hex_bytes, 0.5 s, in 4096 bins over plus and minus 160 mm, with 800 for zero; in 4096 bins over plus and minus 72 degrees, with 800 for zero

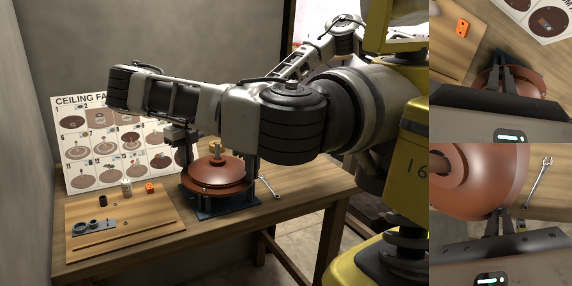R 99 453 752, 0 100 0, 73 0 68, 9. L -89 453 832, 1 100 0, 74 0 68, 9. Base. Camera 542, 0 42 91, 100 1 0

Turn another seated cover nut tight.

8007EF8018028028E9F1080280A8018048038E7F0F800800800
